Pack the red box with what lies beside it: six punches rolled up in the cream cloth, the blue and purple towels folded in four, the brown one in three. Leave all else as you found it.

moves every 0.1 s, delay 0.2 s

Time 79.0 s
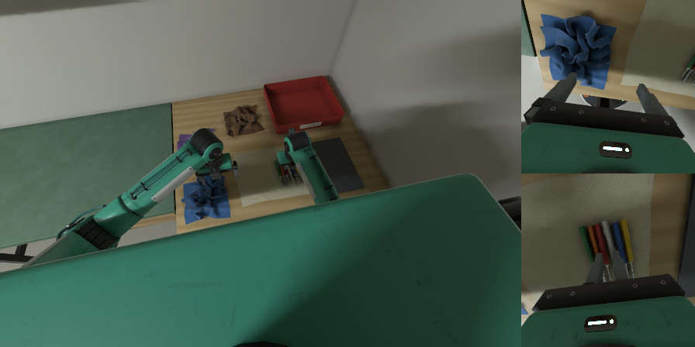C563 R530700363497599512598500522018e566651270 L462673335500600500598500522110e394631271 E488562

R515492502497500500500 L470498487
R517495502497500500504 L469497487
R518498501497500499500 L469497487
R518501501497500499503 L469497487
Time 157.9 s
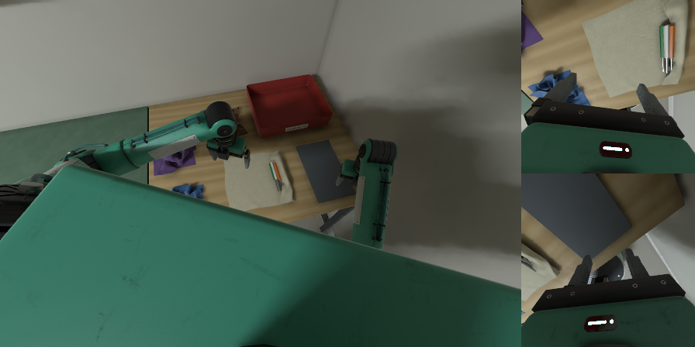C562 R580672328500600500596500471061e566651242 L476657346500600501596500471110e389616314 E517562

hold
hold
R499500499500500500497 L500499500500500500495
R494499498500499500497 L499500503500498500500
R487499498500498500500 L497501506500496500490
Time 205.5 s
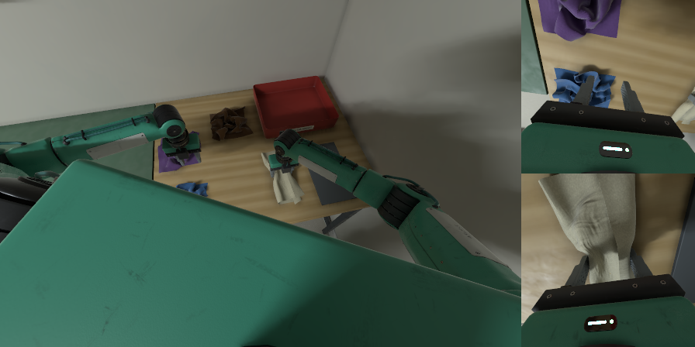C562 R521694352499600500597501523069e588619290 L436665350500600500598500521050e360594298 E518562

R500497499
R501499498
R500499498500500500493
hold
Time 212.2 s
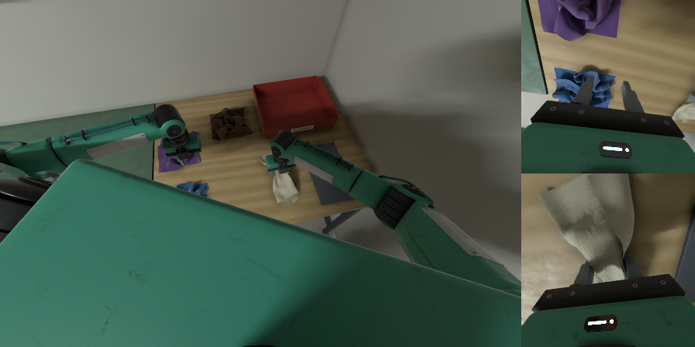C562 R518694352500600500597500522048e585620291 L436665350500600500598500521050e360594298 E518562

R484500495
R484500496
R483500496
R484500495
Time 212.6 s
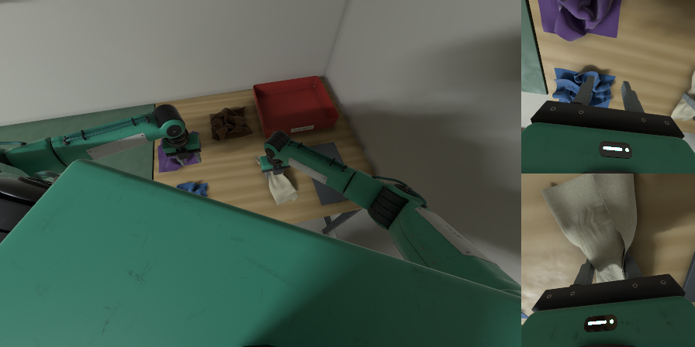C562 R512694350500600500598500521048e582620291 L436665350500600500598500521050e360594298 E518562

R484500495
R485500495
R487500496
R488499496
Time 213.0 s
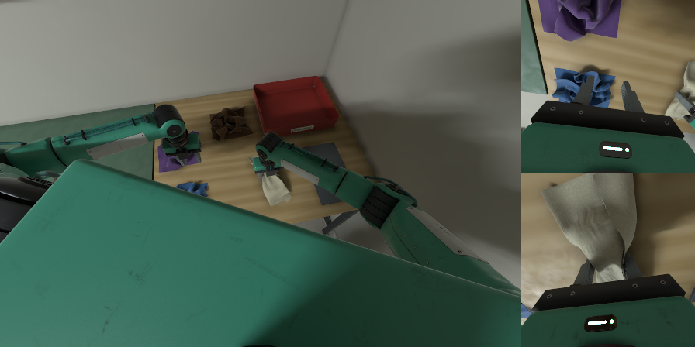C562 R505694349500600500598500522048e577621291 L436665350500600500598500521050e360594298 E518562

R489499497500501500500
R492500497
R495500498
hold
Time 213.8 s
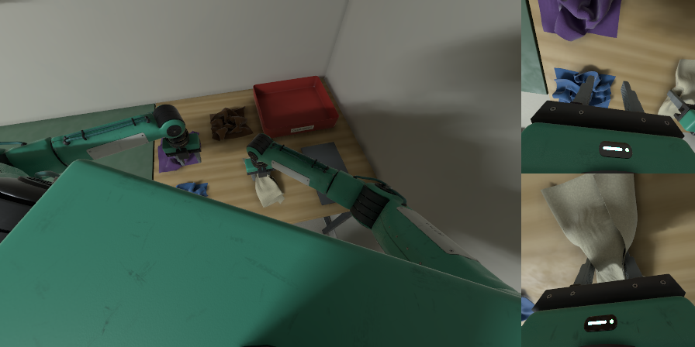C562 R499694348500600500598500520047e572622292 L436665350500600500598500521050e360594298 E518562

R501500499
hold
R501499499500500500497
hold
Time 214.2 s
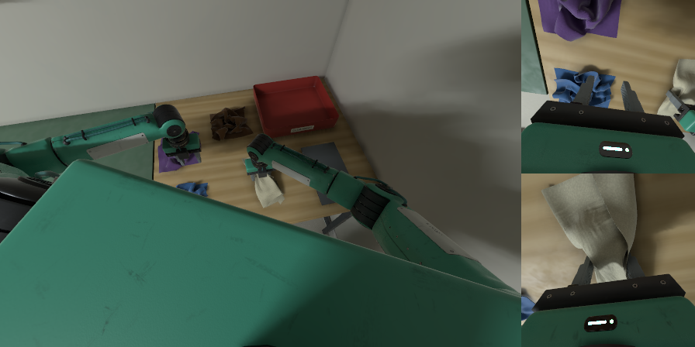C562 R499694347500600500598500520053e572622292 L436665350500600500598500521050e360594298 E518562

R501499499500500500505
hold
hold
R500499499
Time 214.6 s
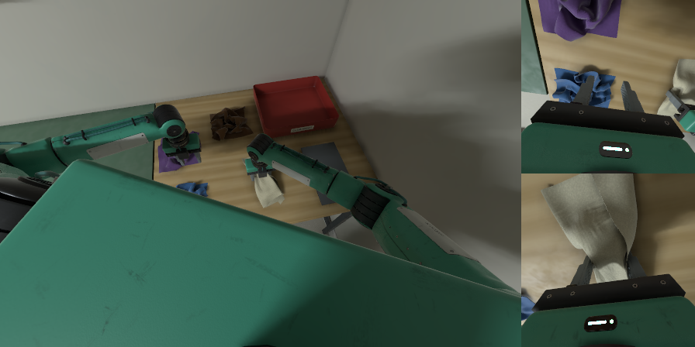C562 R499694347500600500598500520056e572622292 L436665350500600500598500521050e360594298 E518562

R500499499501500500506
hold
hold
hold
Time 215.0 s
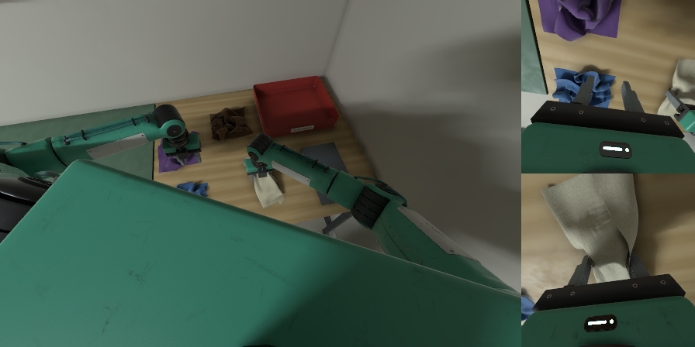C562 R499694348500600500598500520062e572622292 L436665350500600500598500521050e360594298 E518562

R500499499500499500508
hold
hold
R501499499
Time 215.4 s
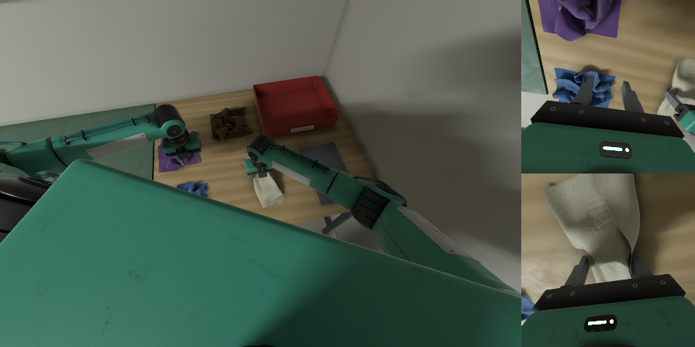C562 R499694348500600500598500521070e572622292 L436665350500600500598500521050e360594298 E518562

R501499499500501501510
hold
R501499499500500500500
hold
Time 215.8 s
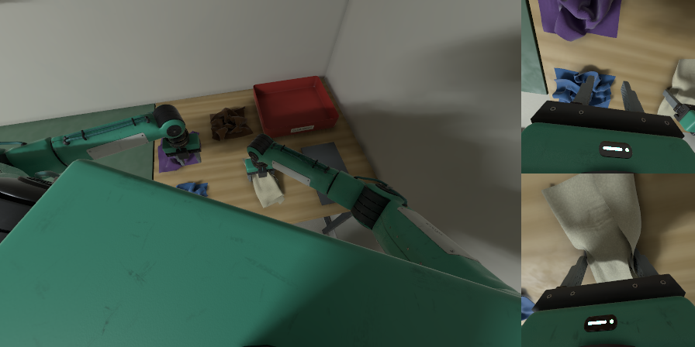C562 R499694348499600500598501520080e572622291 L436665350500600500598500521050e360594298 E518562

R500499499500500500510
hold
hold
hold
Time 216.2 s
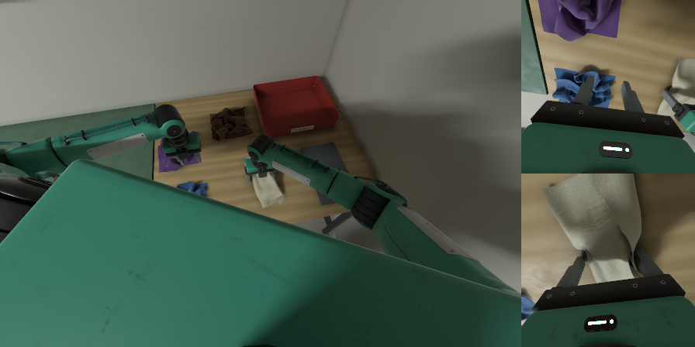C562 R499694348499600500598501521090e572622292 L436665350500600500598500521050e360594298 E518562

R501497499
R501492499
R501487498
R501483498e505493506
R502480498
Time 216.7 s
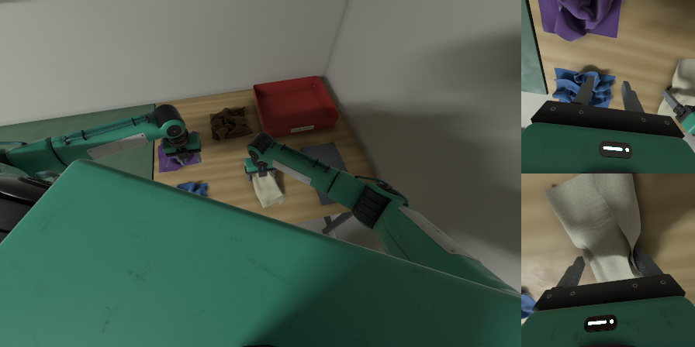C562 R499693348499600500598501521090e573622292 L436665350500600500598500521050e360594298 E518562

R503478497
R504478496
R505477495
R506478493500500500492
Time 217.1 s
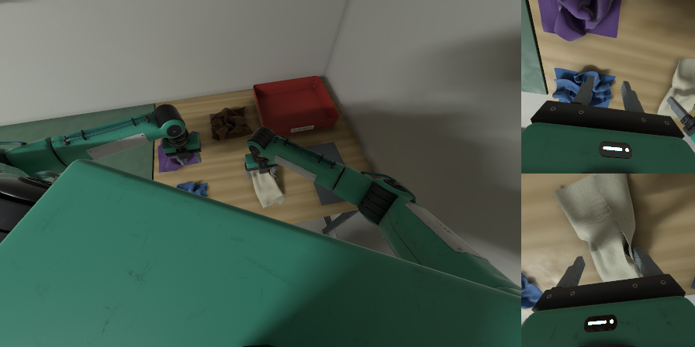C562 R500684347499600500598501521090e576619293 L436665350500600500598500521050e360594298 E518562

R508480491
R510483489500500500492
R511487488500500500493
R512492488500500500494
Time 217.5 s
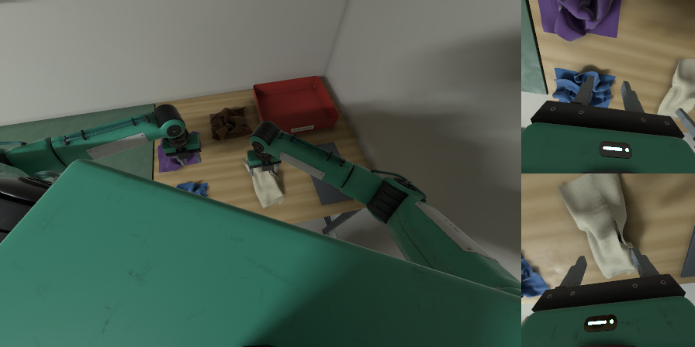C562 R503675344499600500598501521076e581618294 L436665350500600500598500521050e360594298 E518562

R510496489
R507498492
R503499496
hold
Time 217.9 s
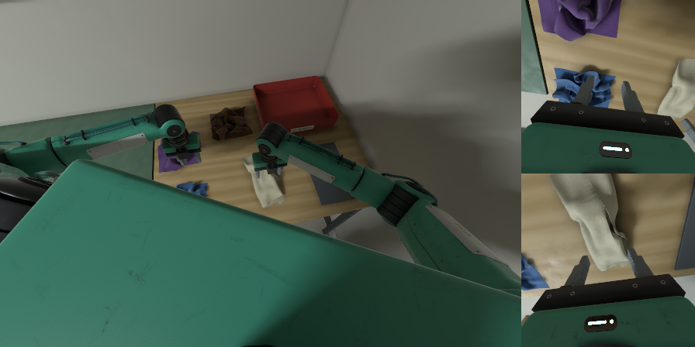C562 R507672340499600500598501521070e587618292 L436665350500600500598500521050e360594298 E518562

hold
hold
R502500503500500500493
R502501508
R503502513500500500492
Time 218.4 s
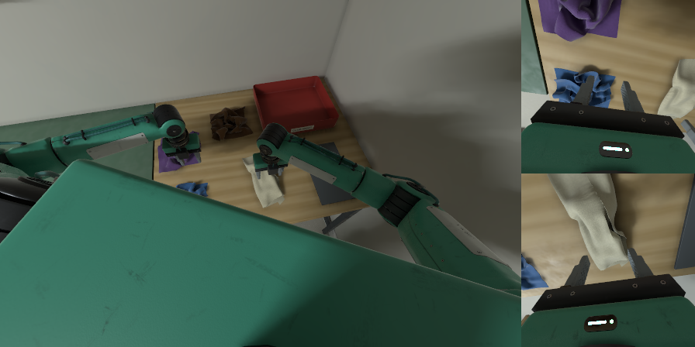C562 R507672340499600500598501521070e587618291 L436665350500600500598500521050e360594298 E518562

R503503516
R504504518500500500492
R504506518
R504508517501500500492e493494507
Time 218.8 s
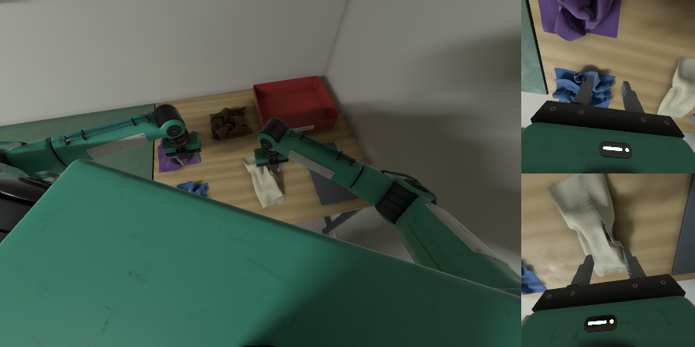C562 R508674346499600500598501521047e586617293 L436665350500600500598500521050e360594298 E518562

R503510516
R503512513500500500493
R502514509
R502513505
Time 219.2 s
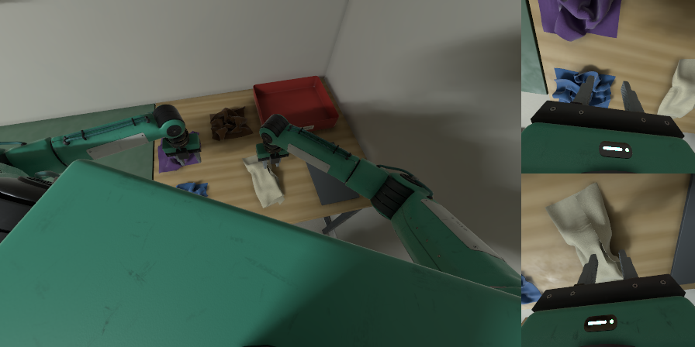C562 R510678354500600500598500521032e583615295 L436665350500600500598500521050e360594298 E518562

R501510502
R500505500
R500501499
hold
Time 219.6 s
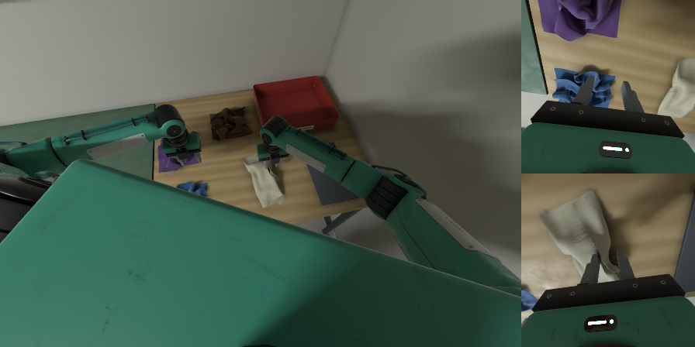C562 R510684356500600499598500521032e580616295 L436665350500600500598500521050e360594298 E518562

hold
R503502496
R504505494
R504507494
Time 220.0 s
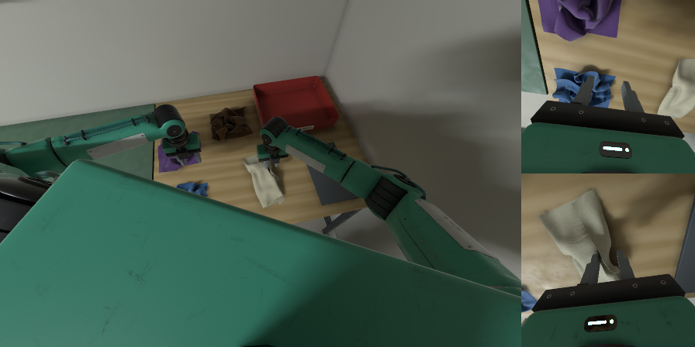C562 R510684356500600500598500521032e580616295 L436665350500600500598500521050e360594298 E518562

R503508496
R502508498
R502508499
R502507499
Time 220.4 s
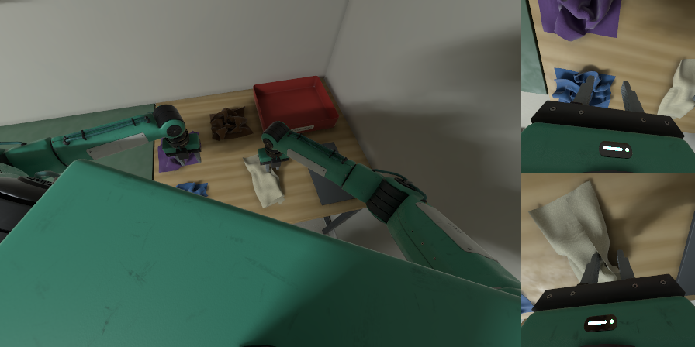C562 R511687354500600500598500521032e581618294 L436665350500600500598500521050e360594298 E518562

R502507499
hold
hold
hold
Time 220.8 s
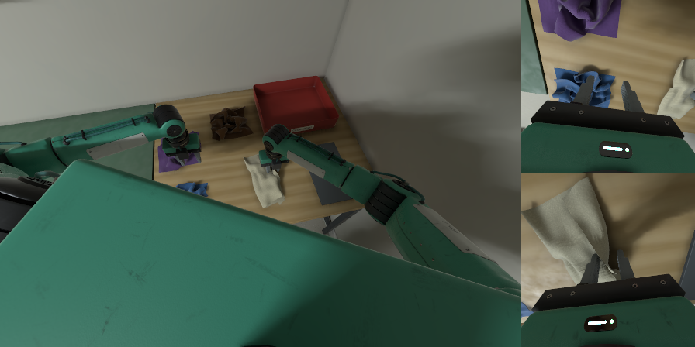C562 R512691354500600500598500521032e580619293 L436665350500600500598500521050e360594298 E518562

hold
R499499498500500500468
R498499498
R498499498
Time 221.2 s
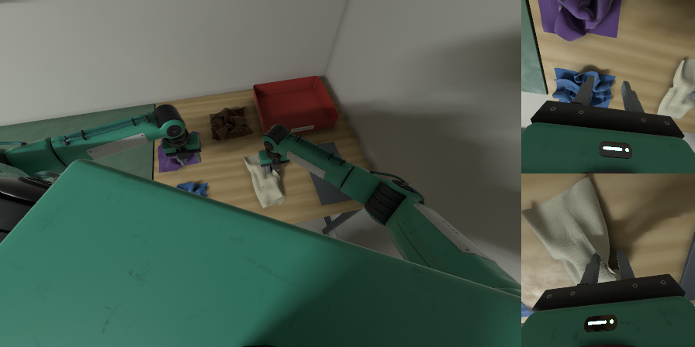C562 R512691354500600500598500521032e580619293 L436665350500600500598500521050e360594298 E518562

hold
hold
hold
hold
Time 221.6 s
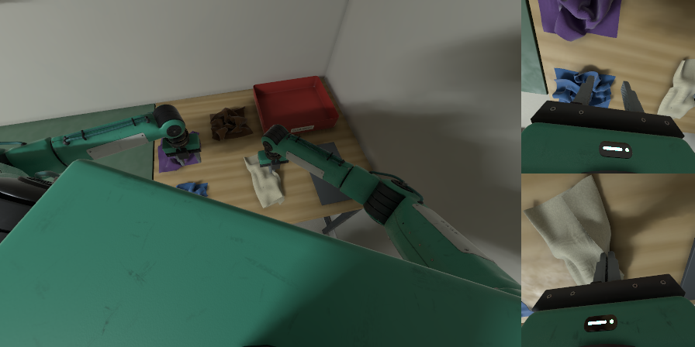C562 R511691354500600500598500521002e580619293 L436665350500600500598500521050e360594298 E518562

hold
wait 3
R502497499500500501500
R504494499500500502500
R506491500500500504500
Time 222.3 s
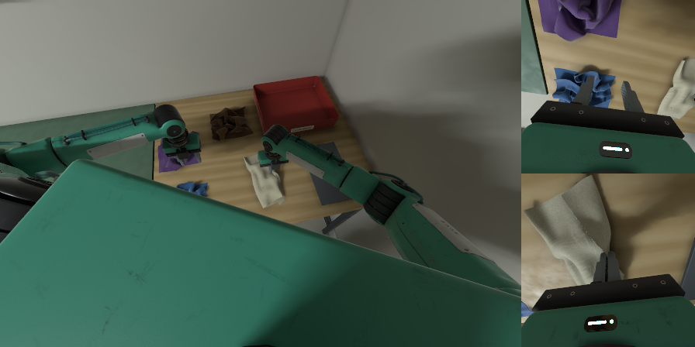C562 R511691354500600500598500521002e580619293 L436665350500600500598500521050e360594298 E518562

R508490500500500504500
R509489499499500505500
R509487499499500505500
R510486500499500505500
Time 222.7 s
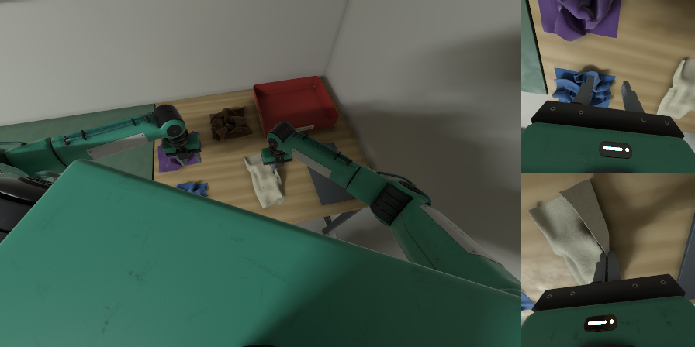C562 R513687354495600499598505521002e583619292 L436665350500600500598500521050e360594298 E518562

R510486500499500506500
R510487499498500506500
R510486499499500506500e513495499
R510486500499500505500
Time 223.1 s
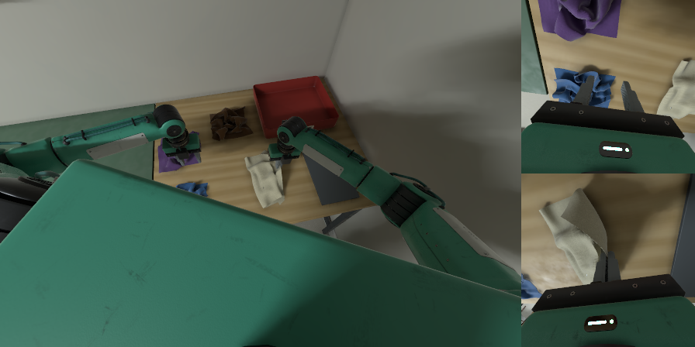C562 R518682355486599498597514520002e590618290 L436665350500600500598500521050e360594298 E518562

R509487500499500505500
R508489499499500505500
R507489499499500505500
R507491499499500504500
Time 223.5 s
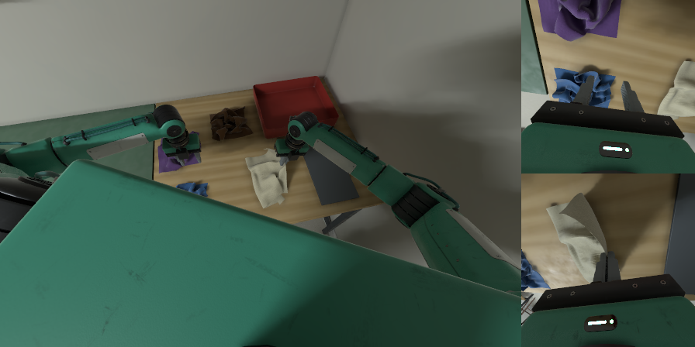C562 R521677355479598496596521520002e595616289 L436665350500600500598500521050e360594298 E518562

R506493499
R503495499500500502500
hold
hold
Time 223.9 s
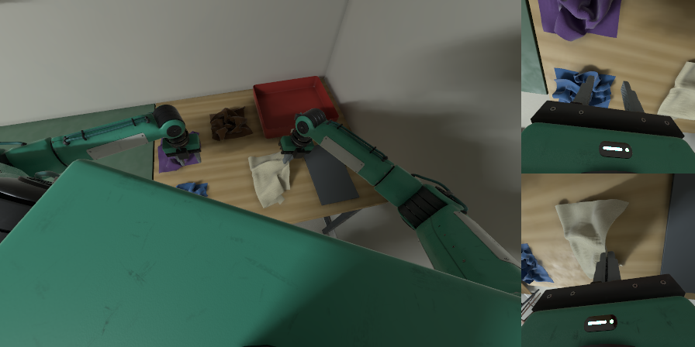C562 R524674355475597495595526520002e598616288 L436665350500600500598500521050e360594298 E518562

hold
hold
hold
hold
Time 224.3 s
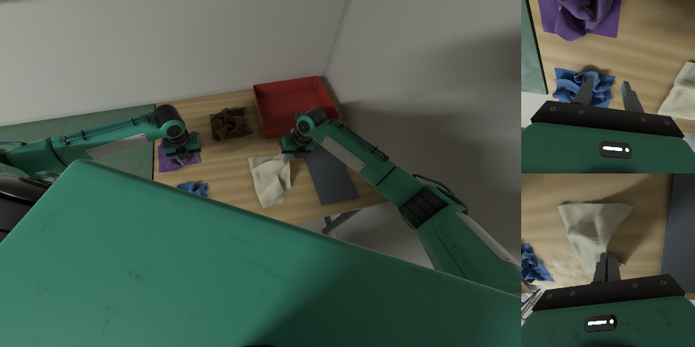C562 R524673355474596495594527520002e599616288 L436665350500600500598500521050e360594298 E518562

R504501499
R508503500
R511505500500500501500
R513507500
R514510500500500502500
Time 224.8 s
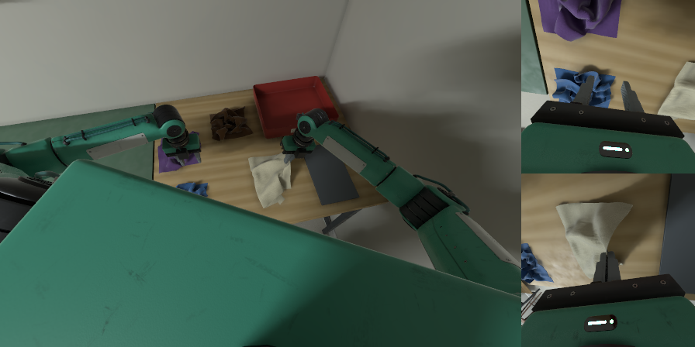C562 R525674355474596495594527520002e600616287 L436665350500600500598500521050e360594298 E518562

R513511500
R513512500500500502500
R512513500
R511514500500500501500
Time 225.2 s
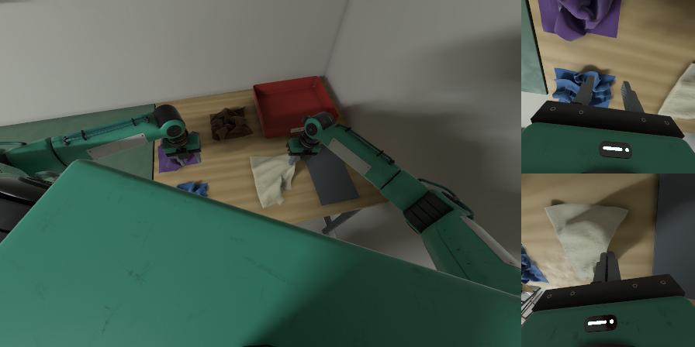C562 R530678356472596494594529520002e602617285 L436665350500600500598500521050e360594298 E518562

R509512500500500501500
R507510499500500501500
R505508499500500501500
R503504499
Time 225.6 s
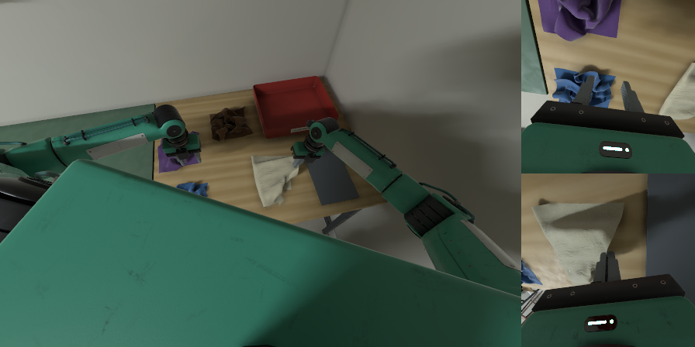C562 R535684356470595494593530520002e602619283 L436665350500600500598500521050e360594298 E518562

hold
R500499499
hold
hold
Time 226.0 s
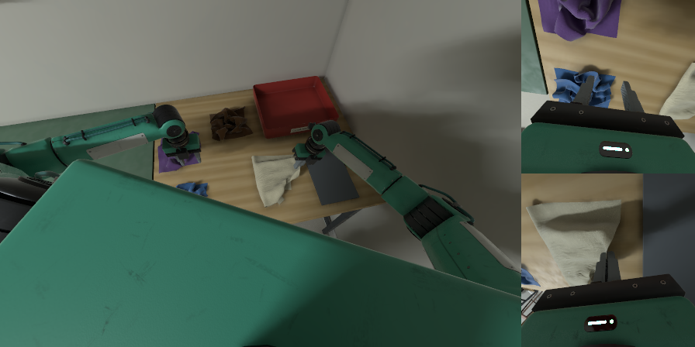C562 R536687356470595494593531520002e602619282 L436665350500600500598500521050e360594298 E518562

R500502499
R500505500
R500508500
R500510500
R500509500
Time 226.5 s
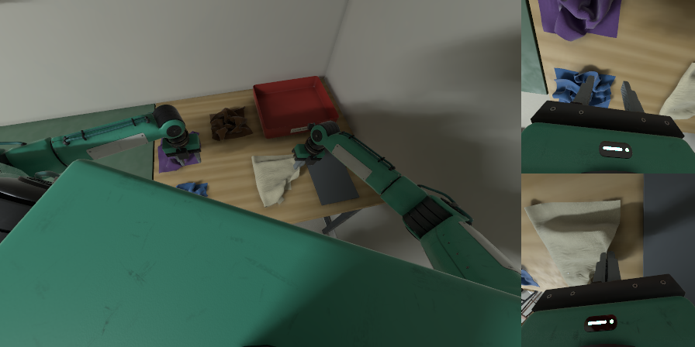C562 R536688357470595494593531520002e602620282 L436665350500600500598500521050e360594298 E518562

R500507500500500500512
hold
R500501499
hold
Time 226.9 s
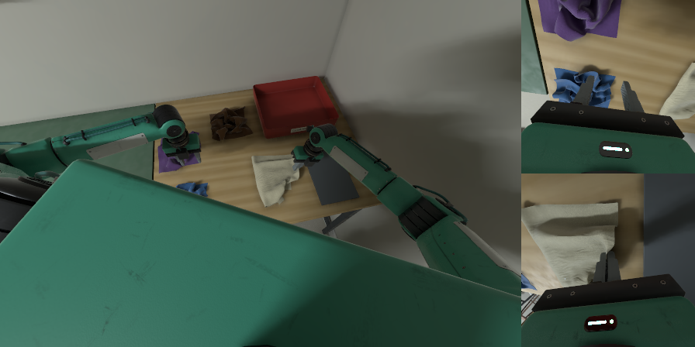C562 R536692357470595494593531520010e600621282 L436665350500600500598500521050e360594298 E518562

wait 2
R501498499
R502495498500500499500
R503491498501500498500
R504488496501500497500
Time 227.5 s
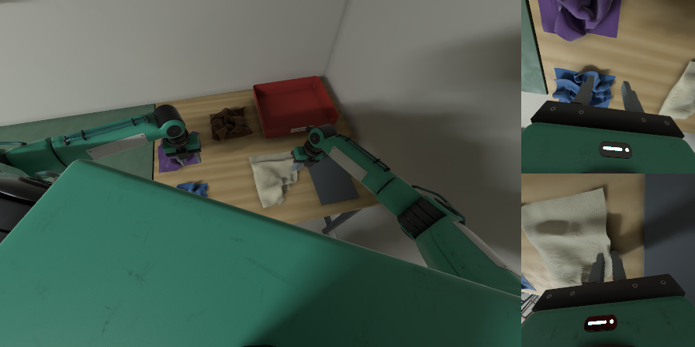C562 R536692357470595494593531520014e599621282 L436665350500600500598500521050e360594298 E518562

R503487494501500496500
R501486490501500496500
R499486487501500495500e509494501
R497487484501500495500
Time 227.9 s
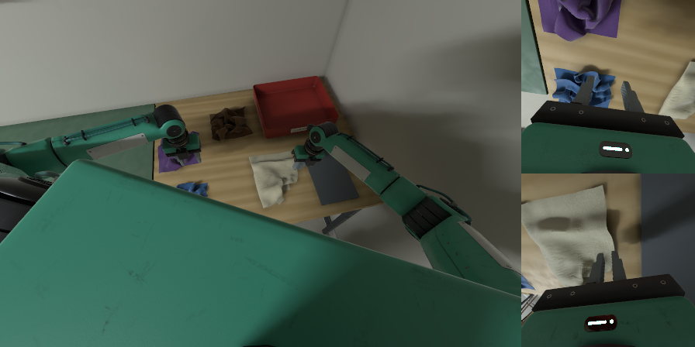C562 R537688356474596495594527520014e602620282 L436665350500600500598500521050e360594298 E518562

R496489483501500494496
R494491481501500494500
R493493480501500494500
R492496479501500495500
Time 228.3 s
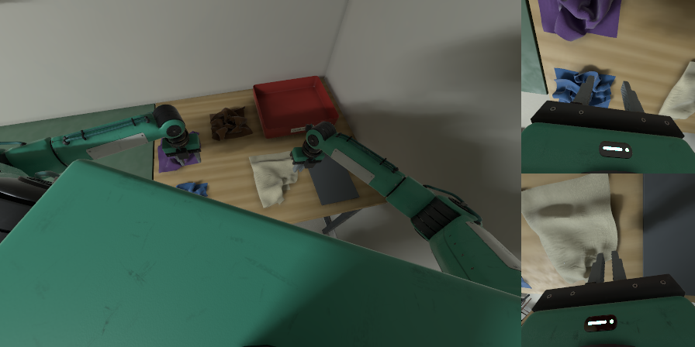C562 R535683350481598496596519520009e606618281 L436665350500600500598500521050e360594298 E518562

R492498480501500495497
R492501482501500495500
R491504484501500495500
R492507487501500495500
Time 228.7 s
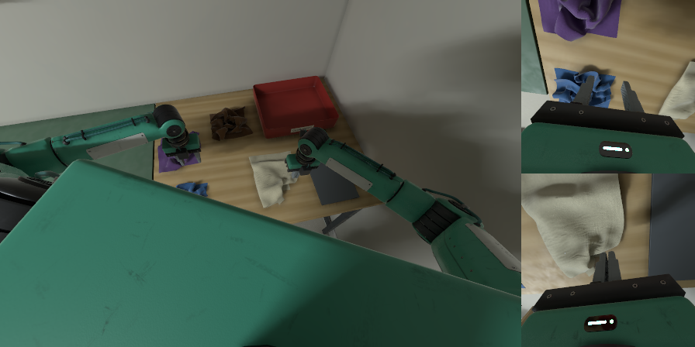C562 R532681342490599498597511520003e606619280 L436665350500600500598500521050e360594298 E518562

R494509490501500495500
R496510494500500496500
R497508496500500498500
R499504497
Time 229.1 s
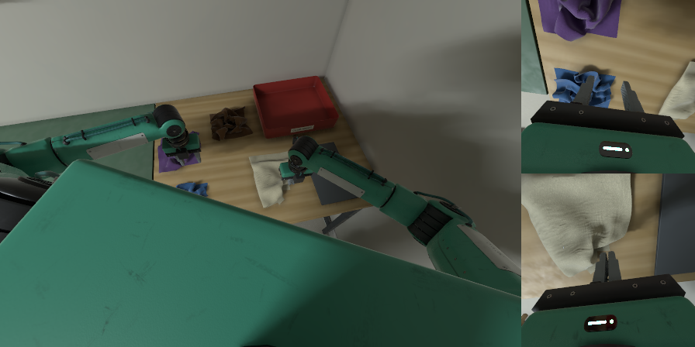C562 R529684337497600500598503521003e604621280 L436665350500600500598500521050e360594298 E518562

R500501498
hold
hold
R499503499
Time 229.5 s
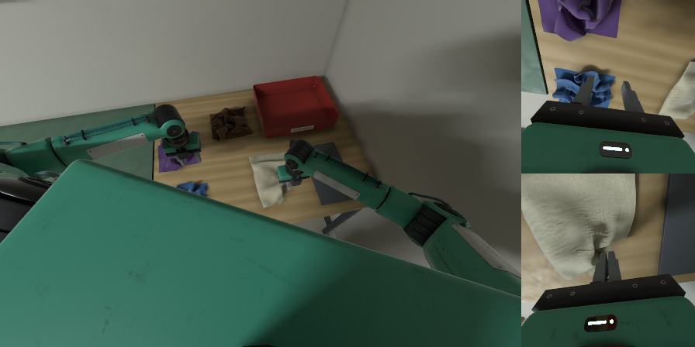C562 R528687336499600500598501521003e602622280 L436665350500600500598500521050e360594298 E518562

R498508500
R498512500500500499500
R498514500
R498513500
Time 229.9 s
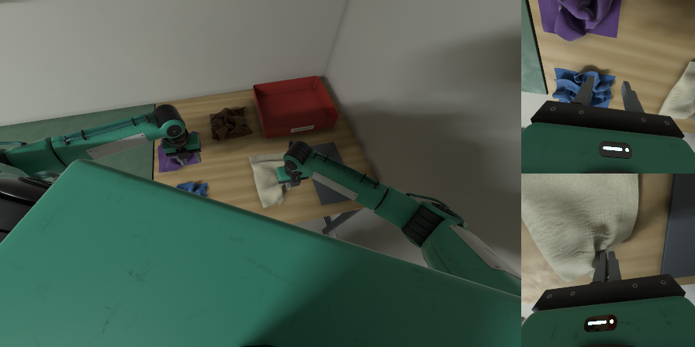C562 R527689336499600500598501521003e601622280 L436665350500600500598500521050e360594298 E518562

R499511499
R499505499
hold
R500499499
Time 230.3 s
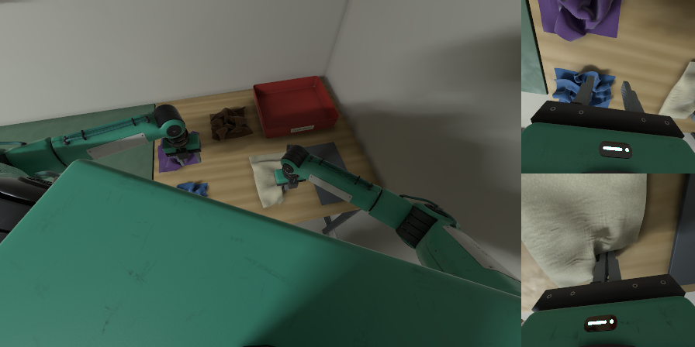C562 R526694336500600500598500521003e599624279 L436665350500600500598500521050e360594298 E518562

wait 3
R501500499
R501501499
R500502499
R500502499
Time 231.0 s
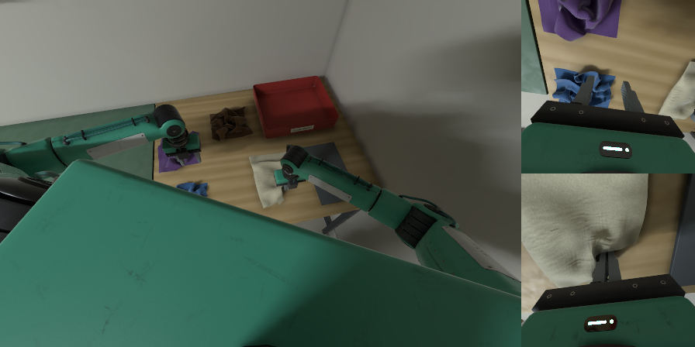C562 R526695336500600500598500521003e598624279 L436665350500600500598500521050e360594298 E518562

hold
hold
R503501498
R505501496
R507501495
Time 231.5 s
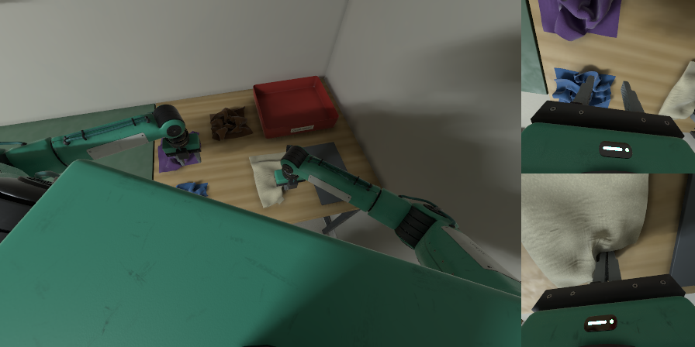C562 R526695337500600500598500521003e598624280 L436665350500600500598500521050e360594298 E518562

R508501494
R510502494500500500500
R510502494
R511502493
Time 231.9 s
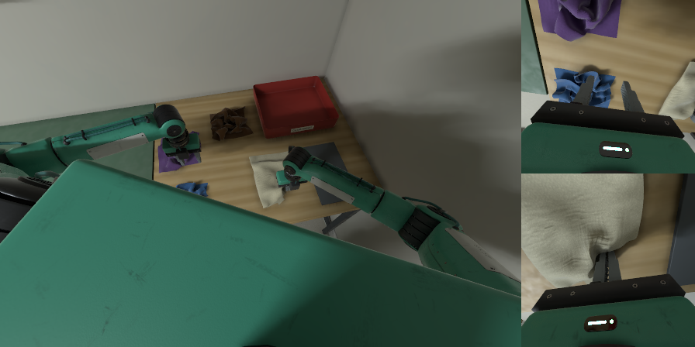C562 R528695335500600500598500521003e601624278 L436665350500600500598500521050e360594298 E518562

R512502493
R513502492
R513502492
R513502492
